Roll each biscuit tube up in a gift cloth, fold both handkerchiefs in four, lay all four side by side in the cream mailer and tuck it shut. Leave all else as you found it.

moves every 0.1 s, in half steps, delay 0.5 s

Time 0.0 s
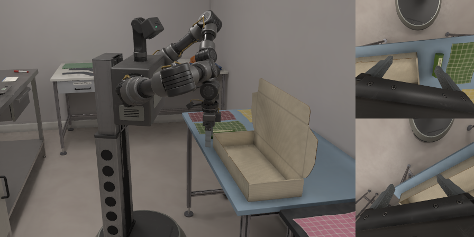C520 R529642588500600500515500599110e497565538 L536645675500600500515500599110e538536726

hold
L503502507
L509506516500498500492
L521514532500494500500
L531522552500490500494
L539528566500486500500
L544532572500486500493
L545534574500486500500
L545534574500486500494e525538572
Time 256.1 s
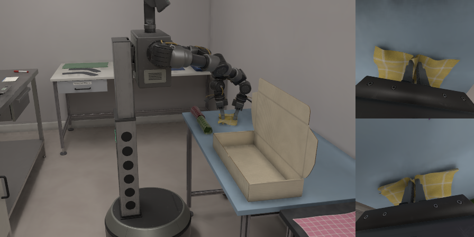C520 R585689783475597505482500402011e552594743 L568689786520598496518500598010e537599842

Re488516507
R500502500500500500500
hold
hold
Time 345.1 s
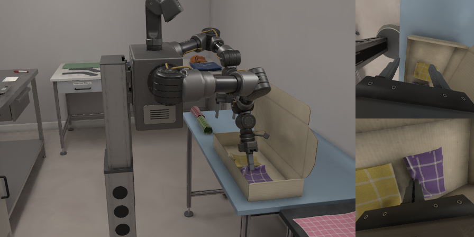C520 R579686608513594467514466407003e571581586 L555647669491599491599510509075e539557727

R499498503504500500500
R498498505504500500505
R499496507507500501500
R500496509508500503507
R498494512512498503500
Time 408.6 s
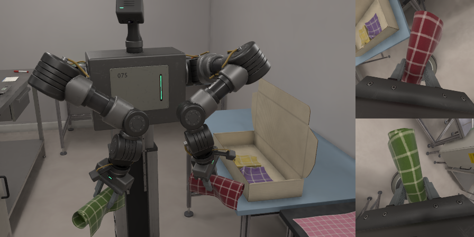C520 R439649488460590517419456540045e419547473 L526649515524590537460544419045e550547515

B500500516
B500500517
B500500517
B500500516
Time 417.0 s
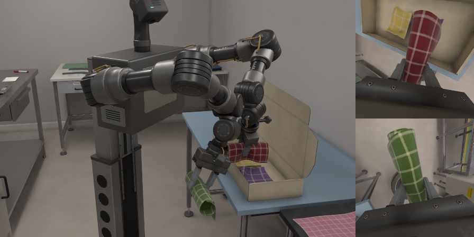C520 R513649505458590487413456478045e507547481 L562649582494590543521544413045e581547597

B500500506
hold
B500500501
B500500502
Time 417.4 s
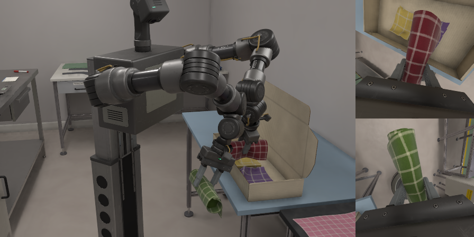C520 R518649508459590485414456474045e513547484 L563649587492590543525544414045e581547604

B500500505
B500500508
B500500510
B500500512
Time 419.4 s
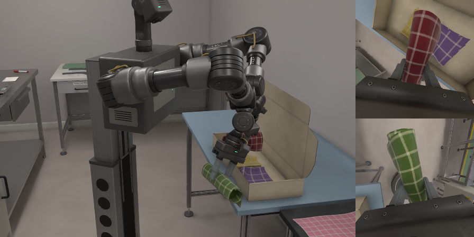C520 R531649519462590479419456461045e530547494 L563649604485590541539544419045e579547623

B500500508
B500500510
B500500512
B500500514
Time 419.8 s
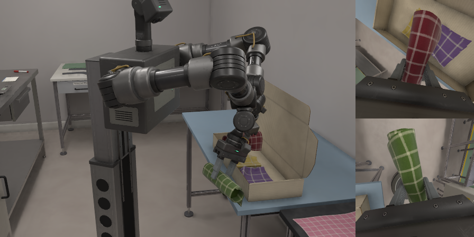C520 R532649520462590478419456460045e532547495 L563649606485590541540544419045e578547625

B500500516
B500500516
B500500516
B500500517
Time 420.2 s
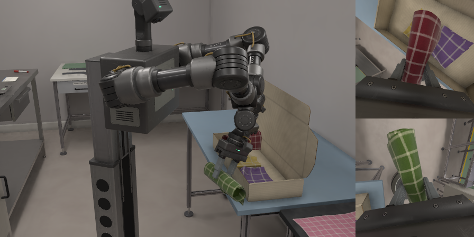C520 R534649522463590477420456458045e534547497 L563649608484590541541544420045e578547627

B500500516
B500500515
B500500514
B500500512
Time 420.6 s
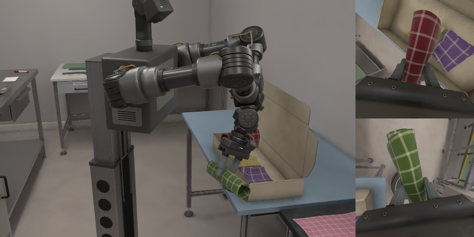C520 R537649526464590475423456454045e539547502 L562649614482590540545544422045e576547635

B500500509
B500500507
B500500505
hold
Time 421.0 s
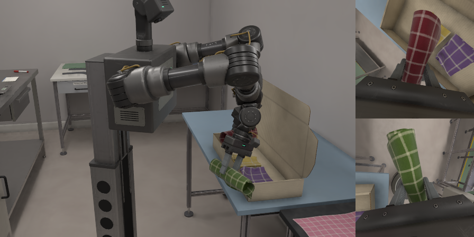C520 R541649530465590474425456450045e544547506 L561649619480590539549544425045e574547641

B500500502
B500500504
B500500507
B500500510
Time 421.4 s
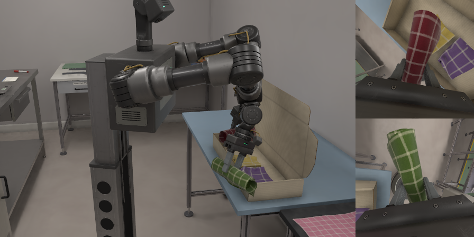C520 R542649533466590473426456448045e546547508 L561649622479590539551544426045e573547643

B500500512
B500500515
B500500518
B500500520
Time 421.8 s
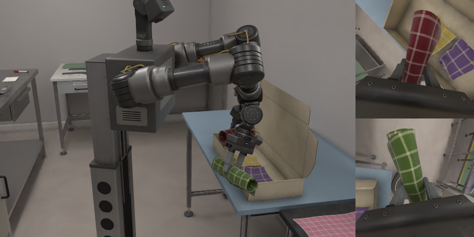C520 R543649534466590473427456448045e547547509 L561649623479590538552544427045e572547645

B500500522
B500500524
B500500526
R501500502 B500500526
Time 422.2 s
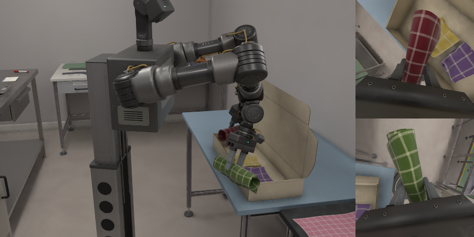C520 R545649537467590471429456445045e550547512 L560649627477590538554544428045e571547648

B500500527
B500500527
B500500527
B500500527
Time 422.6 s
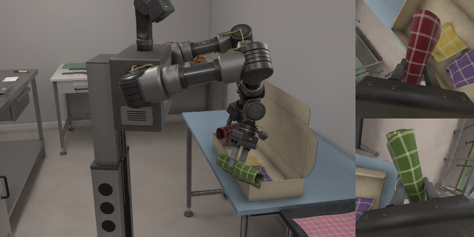C520 R549649543469590469433456440045e555547519 L558649634475590536559544432045e567547656

B500500526
B500500525
B500500524
B500500523
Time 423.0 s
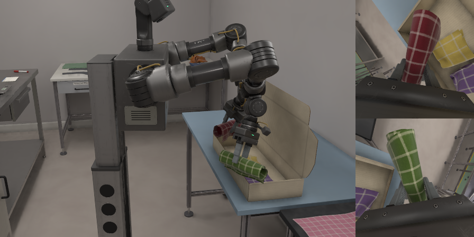C520 R554649553472590466438456434045e563548530 L554649643472590533565544438045e560547668

B500500521
B500500518
R499498498 B500500515
B500500513
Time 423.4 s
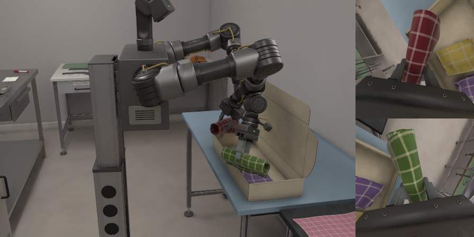C520 R557649561475590464444456430045e568548539 L550649651469590531570544443045e555547676

B500500510
B500500508
hold
hold
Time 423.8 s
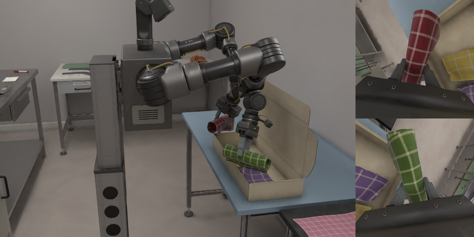C520 R559649567477590463448456426045e571548546 L546649657467590529573544448045e550547682

hold
hold
hold
R504500500500496500500 L503500503500504500500
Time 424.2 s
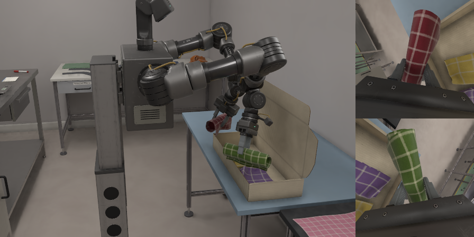C520 R560649570478590462450456425045e572547548 L545649660466590528575544450045e548547684

R510500498500490500500 L511500504500510500500
R518500497500482500500 L518500507500518500500
R525500493500476500500 L526500510500526500500
R532502493500472500500 L532502512500532500500
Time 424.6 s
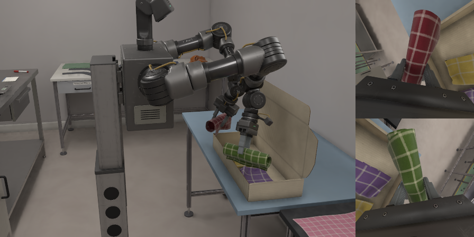C520 R560649570478590462450456425045e572547548 L545649660466590528575544450045e548547684

R534502494499470498500 L533502512502534499500
R535502496499468498500 L534502514502534499500
R535502496500468500500 L532502514500534500500
R535502496500468500500 L532502514500532500500
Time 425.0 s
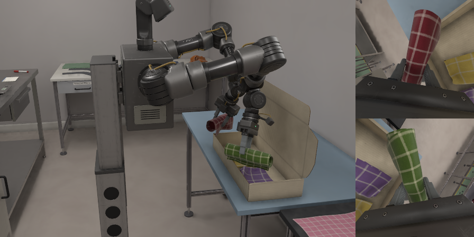C520 R562649570480590461455456422045e572547549 L547649661468590530571544445045e548547682

R537504495499468498500 L534504514499532498500
R537510495499466498500 L534512514499534498500
R537518495500468500500 L532518514500534500500
R537526495500468500500 L531524515502534499500
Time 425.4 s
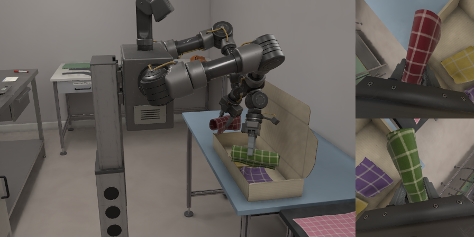C520 R570650568490590457475456414045e571546553 L554650664477590538555544429045e549546677

R537532495500470500500 L531528515502532499500
R531536495500476500500 L525532513500528500500
R523536497501482497500 L520534511500522500500e507532510
R512536497501490497500e510538493 L512538508499514498500e507538510
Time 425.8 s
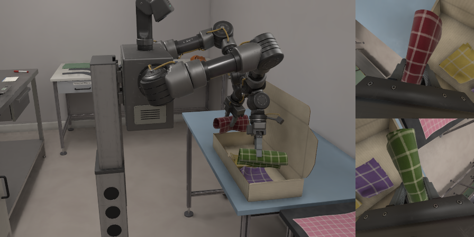C520 R576651567499590456493456411045e571546555 L560651666485590541539544419045e549546676

R504536498e509540492 L504538505e508538508
R501528497500498500500 L502528504e504524500
R501518497 L500518500e503516501
L497510499e502510499
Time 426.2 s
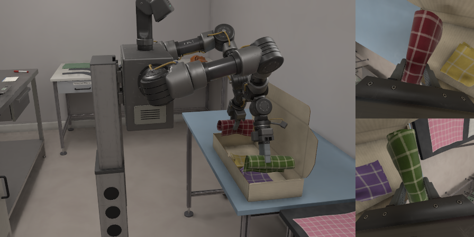C520 R584657566507590456511456411045e572550556 L566657669494590544520544413045e550549674

hold
hold
L500498500
hold
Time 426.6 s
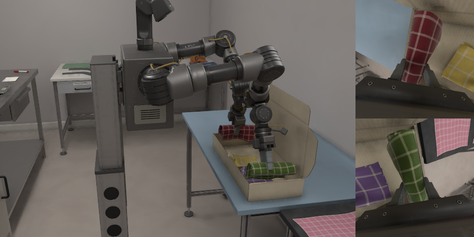C520 R585664566510590457515456411045e573557555 L568664670497590544515544411045e551556675

hold
hold
R500508500 L498508501
R500520500 L499518503
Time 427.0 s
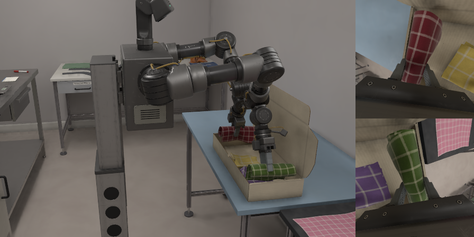C520 R585665566510590457515456411045e573557555 L568665670497590544515544411045e552557675

R499530498 L501530502
R499534498 L500534500
R499536498 L498538501e503538503
R499536498 L500536500e502544510
R498534501e504538498 L498534501e500542511
R499530503e503542492 L500530500e502530499
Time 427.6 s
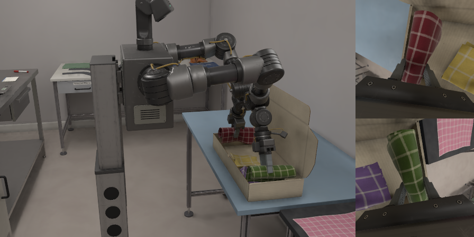C520 R585668566510590457515456411045e574559556 L568668670497590544515544411045e552559675

R498524505 L501524493
R499518507 L502516488
R498512512 L501510487
R497510512 L500510489
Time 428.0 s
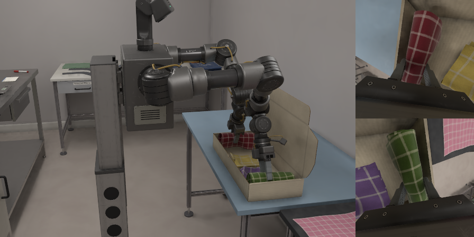C520 R585676565510590457515456412045e574567556 L568676671497590544515544411045e553568676

R497510514 L502512488
R498510512 L502510488
R498510512 L502510488
R496510511 L502510488
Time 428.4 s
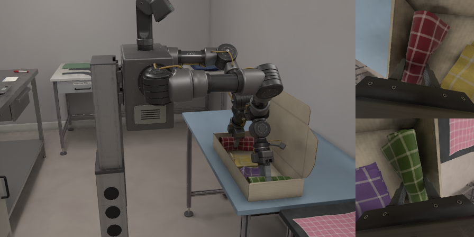C520 R585680566510590457515456411045e574572556 L568680669497590544515544411045e553571674

R496508511 L502508488
R498508510 L500506491
R501506506 L500506496
R500504504 L501506497
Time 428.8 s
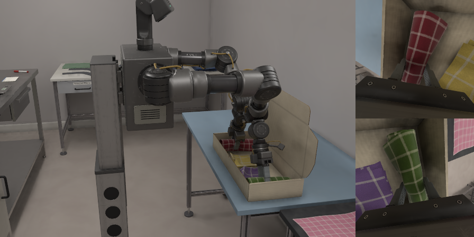C520 R585682569510590457515456412045e574575560 L568682667497590544515544411045e553574671

R499502503
R498502501
hold
hold
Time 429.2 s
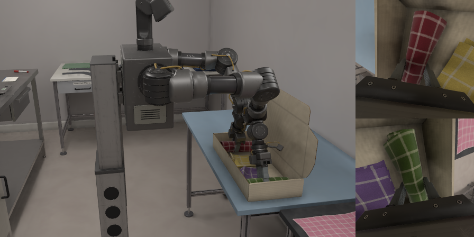C520 R585684571510590457515456412045e573576561 L569684665497590544515544411045e553576670

R500502500501500502510 L499500498498500501510
R500500500501500502503 L499500498498500501503
R500500500500500500511 L500498500501500502509
R500496500 L500496500
R499494503500500500514 L499496498500500500507
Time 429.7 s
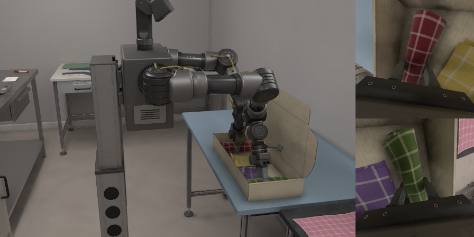C520 R584684571510590457515456412045e573577562 L569684665498590544516544412045e553576669

R500492504503500501500 L498492496497500499500
R498488505505500502503 L500488496495500498500
R498482505507500501500 L501482493491500500500
R499476507512500502500 L500476491487500499500
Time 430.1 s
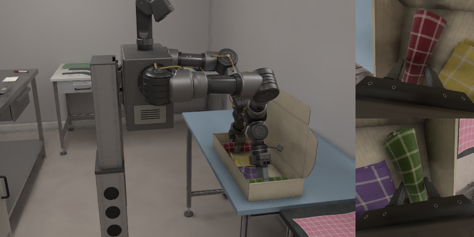C520 R585684571510590457515456412056e573577562 L569684664497590544515544412056e553576669

R498468505519500505500 L499468494481500497500
R497460503526500504497 L498462496476500495500e489462579
R498454501531500506500e513462399 L496454500469500494500e477472604
R498450496534500507500e507472381 L496450502467502495496e468476623
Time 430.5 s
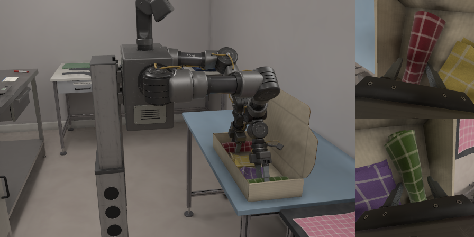C520 R584683572509591459516458411065e573575561 L569683664498591542516542411062e553575670

R499446492531492506495e500470384 L495446509468508496500
R497442488526484504500 L493444509474516496500
R492444486521476504495 L490444511479524496496
R490444482516470502500 L486442513484530498500
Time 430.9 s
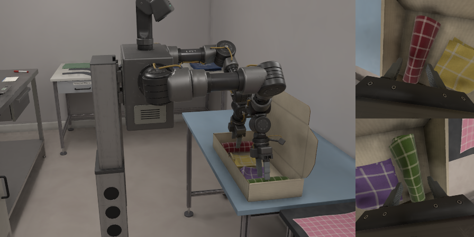C520 R584676573508596472516471406062e575568551 L569676662500596529516529406062e552568680

R489444481513466501495 L485444515487534499496
R491446480513466501500 L487446515487536499500
R498450479513466501497 L491450519488536497496
R503454477513466501496 L495452524488534497500
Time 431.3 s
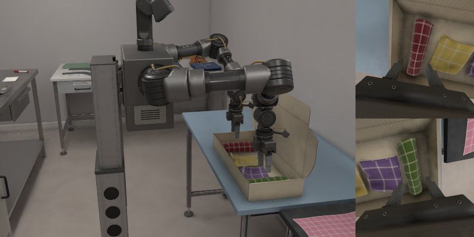C520 R583665572505600492524491403052e575562529 L567665664504600509509508401054e545562702

R509456474511466500500 L499458529489534496496
R512460473511466500500 L502462530491534495500
R514464472510466498500 L505464531491534495500e460480539
R516464471512466497496 L505462531491534495496e459480537
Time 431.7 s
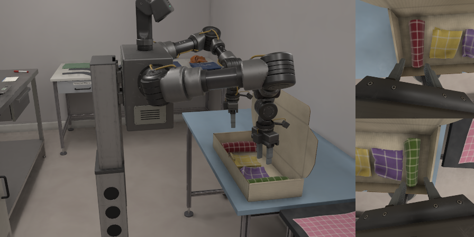C520 R582654568505600504546501411044e572554515 L565654667506600498486499401046e538554714

R516464471512464497500 L505462533491534493500e457480536
R514462472510466498500 L503464532491534493500
R514462472510466498500 L503462532491536495500
R514462472510466498497e473484462 L503462532489536496497
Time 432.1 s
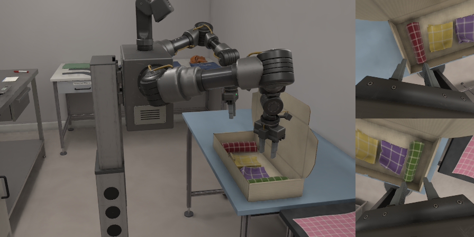C520 R584644562504599514568508427043e565548499 L565644673508599488459492409042e527549726

R514464472510464498500e475486467 L505462531489534494500
R514462472510464498500e477486471 L505464531491534493500
R519462472512466497500e478488475 L508464534491534493500
R525464472514468496497 L512464534490534491500
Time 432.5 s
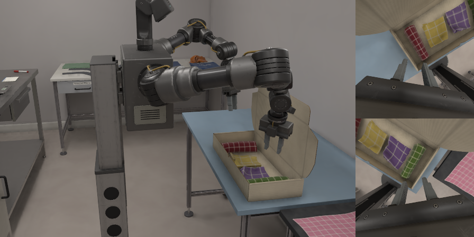C520 R587637556501598522584511447039e559546490 L566637680508598480438489422038e519545733

R536466473517470493500 L525466537488530488500
R546468476518470492500 L536466539485530485496
R552468475520472491500 L541468539485528485500
R555468476522472490500e499512494 L542468541485528485495
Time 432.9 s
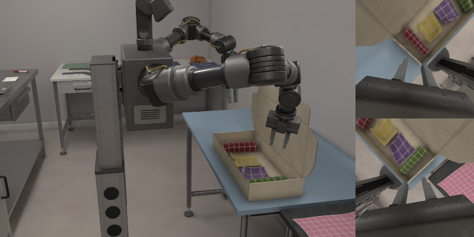C520 R590629551497596529595513470036e554543484 L567629686506595471421487441035e512543738

R553468477521472489500e504512500 L542468541484528483500
R551472478519472489497 L543470538484528483500
R553482486516478491500 L546482530487522486500e527512486
R555494496513484494500 L549496522489516490500
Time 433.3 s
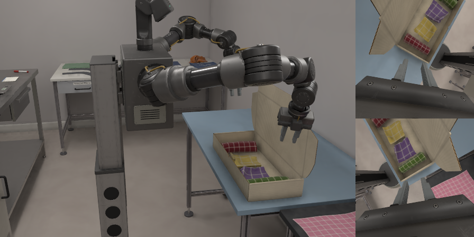C520 R598622545494591540599510492033e552543481 L573622694508591460409490460031e508543740

R555508507510490498500 L552510514491510493500
R553516512508494499500 L554516509494506496500
R542516512506498498500 L545516504497502497500
R530512509504498498500 L531510502497500497500
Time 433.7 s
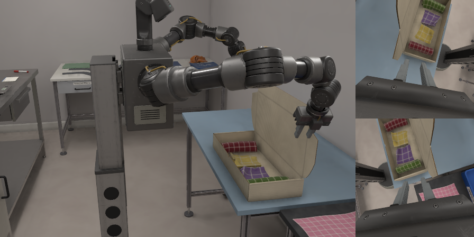C520 R608617541492586550599503509031e553544481 L581617700509586450403497477030e509543740

R514506503 L513504501
hold
R498498501
hold
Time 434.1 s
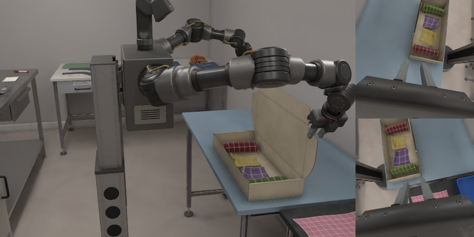C520 R619619543490582556599501516030e561547491 L592619703509582444401499483030e520547733

hold
R500508504 L502508495
R499516513500500500497 L502516490500500500497
R499526522 L502526484
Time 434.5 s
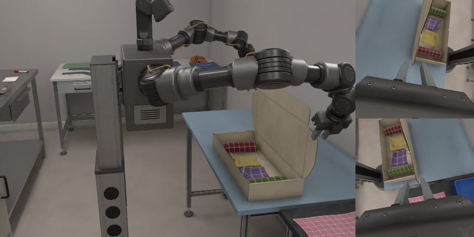C520 R621620543490582556599500517030e562548494 L594620703510582443401500483030e521548732

R499532527 L503532481
R500530524502500499497 L503532481
R497528519 L504528483500500500497
R496524517500500500497 L503524481
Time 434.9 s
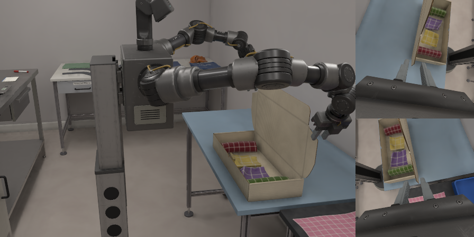C520 R621621544490582556599500517030e562549494 L594621702510582443401500483030e522549732

R496522515 L502522484500500500497
R497518514500500500497 L502518488
R498514510 L500514491500500500497
R498508505 L502506495
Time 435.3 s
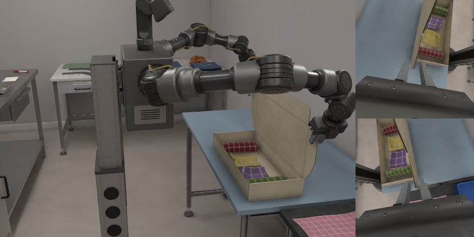C520 R621627549490582557599500517024e564553495 L595627699510582443401500483024e523553732

hold
hold
R500498500500500500497 L498500501500500500497
hold
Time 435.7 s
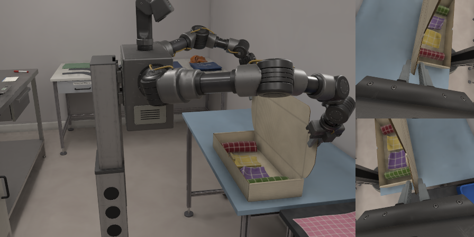C520 R620631552490582556599500517018e565555495 L595631696509582443401500483018e524555732

R501500502500500500497 L500500500500500500497
hold
R500500500500500500497 L499500498500500500497
hold
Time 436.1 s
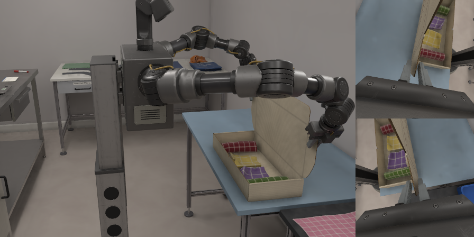C520 R620631552490582557599500517015e565555495 L596631696509582443401500483015e524555732

R499498498500500500497 L500500500500500500497
hold
R498500501
hold
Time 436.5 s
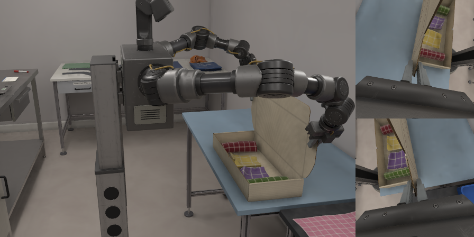C520 R620631552490582557599500517007e565555496 L596632696509582443401500483008e524555732

hold
hold
hold
hold
hold
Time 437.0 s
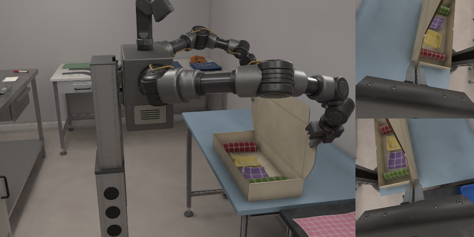C520 R620631552490582557599500517002e565555495 L596632696509582443401500483002e524555731

R496500502500506500500 L496500502500494500500
R494500502500512500500 L494500501500488500500
R490500502500520500500 L491500500500480500500
R489498500500524500500 L490500498500476500500
R487498501500526500500 L489498496500472500500
R490498502502528499500 L489498496498472501500
R490498502502528499500 L489498496498472501500
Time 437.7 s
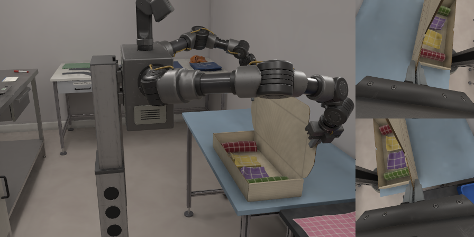C520 R620631552492582557599500514002e564555495 L595632696511582444402500481002e524555732

R488498503503528501500 L491498493497472499500
R487500501501528502500 L491500493499472498500
R487500501501528502500 L492500491500472500500
R488498503502528499500 L492500491498472501500
